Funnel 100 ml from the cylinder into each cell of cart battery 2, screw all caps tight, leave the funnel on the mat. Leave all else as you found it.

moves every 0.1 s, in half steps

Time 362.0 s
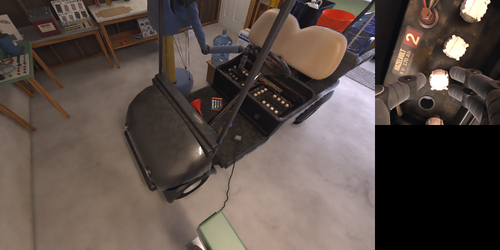C554 R682823719500600500438501422036t500470677i515528678m485528678e555765740

R498496502t500505500i500496500m500497500
Ri500495500m500496500
Rt500505500
Rt500505500i500495500m500496500
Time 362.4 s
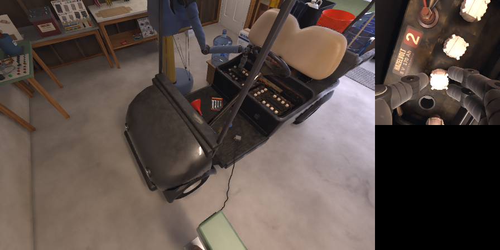C554 R682823719500600500437501422028t500475677i515525678m485525678e555765740

Rt500505500i500495500m500496500
Rt500502500i500500499
Rt500502499i500499499m500501500
Rt500511496i500491497m500493498
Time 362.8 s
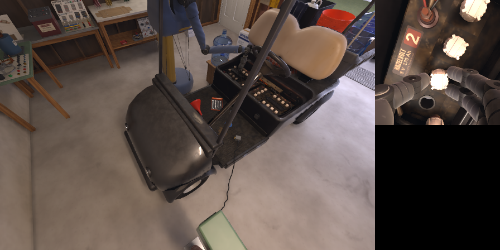C554 R682823719500600500437501422025t500477677i515524678m485523678e555765740

Rt500520491i500483495m500486495
Ri500484495
Rt500519492
Ri500485495
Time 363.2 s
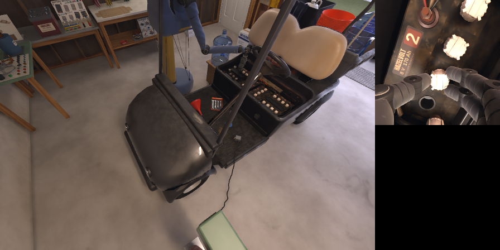C554 R682823719500600500437500422021t500479676i515522678m485522677e555765740

Rt500519492m500486495
Rt500520492i500484495
R498494500500504500500
R498494500500526500500
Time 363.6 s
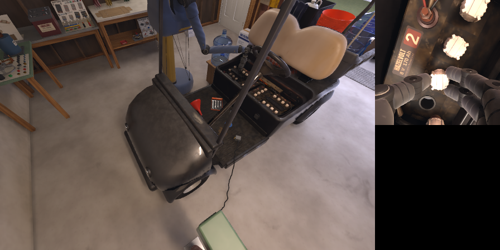C554 R682823719500600500436500423021t500479676i515522678m485522677e555765740

R498494500500550500500m500485495
R498494500500558500500t500521491i500484494
R498494498500560500500t500524490i500482494m500483494
R498494498500560500500t500526488i500480492m500482493
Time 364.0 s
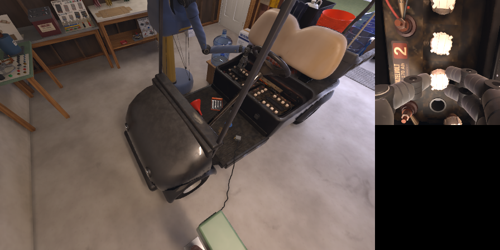C554 R682823719500600500411501455020t500479676i515521678m485521677e557763739

R498494500500560500500
R498494500500560500500
R498494500500562502500i500481493e517492497
R498494500500562502500
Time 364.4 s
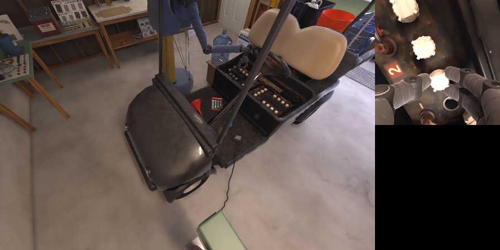C554 R682823718500600500400500499020t500479676i515519677m485523677e560762737

R498494500500564500500m500479492
R497494504500564500500i500486494
R497494506500558500500i500488495m500476491
R499494508500538500500
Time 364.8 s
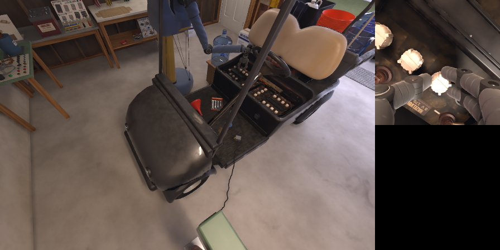C554 R682823717501600500410501543017t500480676i515514676m485525678e562761735

Ri500492496m500474490
R502492511
hold
Rt500519492i500495497m500479493
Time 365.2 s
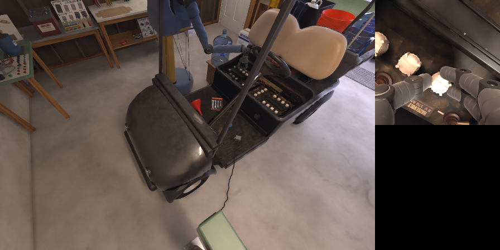C554 R682823717500600500412500548016t500480676i515513676m485525678e563760735

Rt500506498i500498499m500493498
R502490511t500499500i500501500m500501500
Rt500498500i500502500m500502500
R502488511t500497500i500504500m500502500
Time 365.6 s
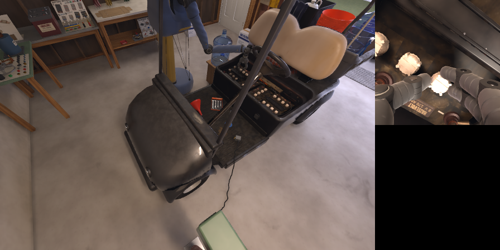C554 R682823717500600500412500548020t500478676i515514676m485528678e563760735

Rt500496500i500505500m500503500
R502486511t500488500i500520500m500511500
Ri500524501m500510500
R500484510i500525501m500505500
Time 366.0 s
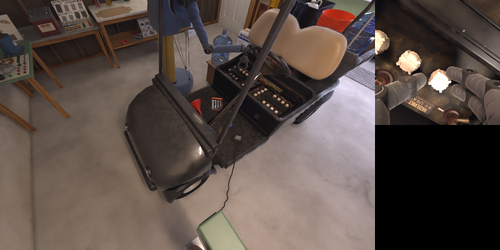C554 R682822718501600500412501548041t500468676i515528677m485536678e563760734

R498478502i500510501m500498500
R493468503502494500500t500499501i500500501m500496500
R481468515510464500500i500495501
R466474528519432497500
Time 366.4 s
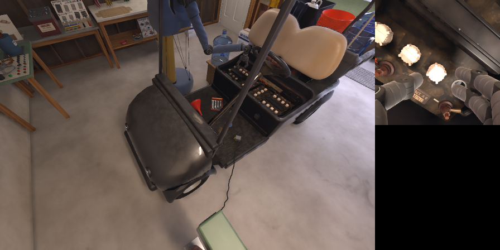C554 R680816720500600503407499537047t500465677i515536678m485534678e561760730

R456482537521414496500
R454490540519406497500
R455494542512406500500
R457496543504412499500
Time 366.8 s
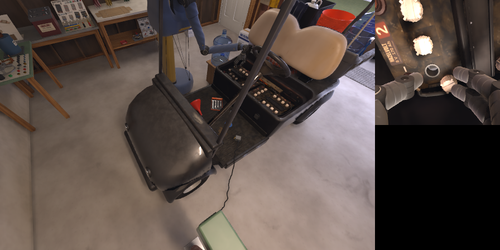C554 R671814729495599515405500469046t500465677i515534678m485534678e552766737

R465498532500430500500
R476498522500452500500
R488496512502476500500
hold
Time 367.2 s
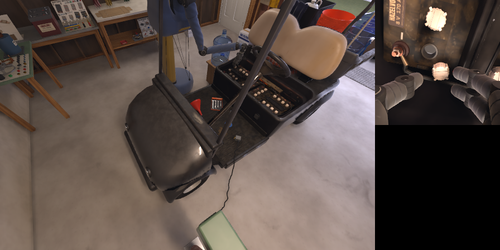C554 R665814734490599512425500434046t500465677i515534678m485534678e547768738

hold
R498508498
R498520498500500500500
R498524498
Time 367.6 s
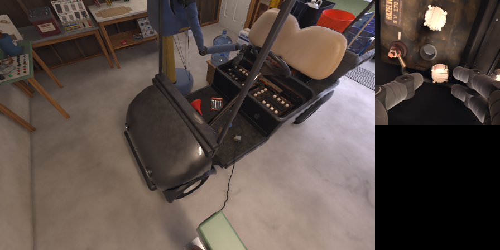C554 R665817734489599512425500434046t500465677i515534678m485534678e547768739

R498520500
R498510500
hold
hold
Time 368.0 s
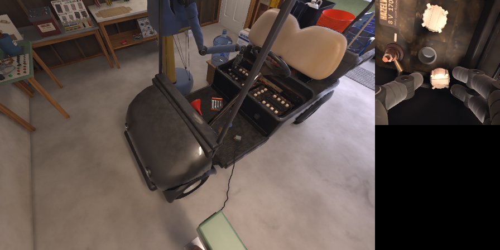C554 R665820733489599512425500434045t500465677i515533678m485533678e547768740

Ri500501500
Rt500505500i500496500m500496500
Rt500513500i500488500m500488500
Rt500513500i500488500
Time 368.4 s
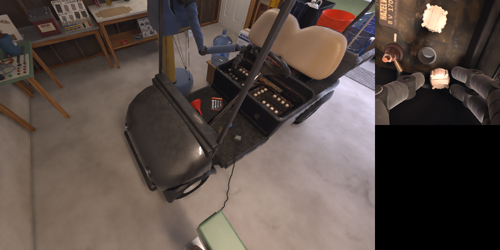C554 R665820733489599512425500434037t500470677i515529678m485530678e547768740

Rt500512500i500487500m500488500
Rt500506500i500494500m500495500
Rt500506497i500496498m500497498
Rt500516493i500489495m500490496
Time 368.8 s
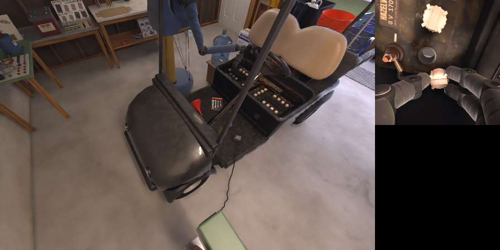C554 R665820733490599512425500434023t500477678i515522679m485523679e547768740

Rt500524488i500482492m500483493
Rt500525488i500479492m500480493
Rt500525488m500480492
Ri500478492m500479492
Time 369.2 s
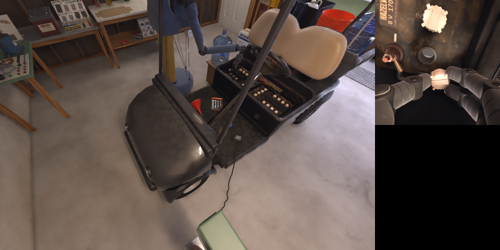C554 R665820733490599512425500434020t500480676i515522678m485522678e547768740

hold
R500494500i500478491
R511486498500496500500
R523478496500490500500
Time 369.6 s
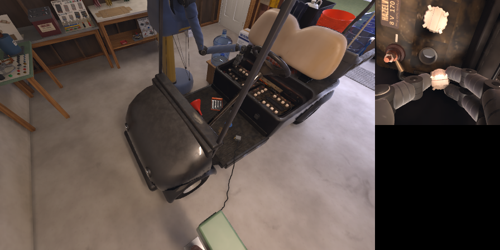C554 R666819733489599512425500433020t500480676i515522678m485522678e548768740

R532482494500466498500
R534492492500444498500
R527500495500448500500
R517502497500462500500
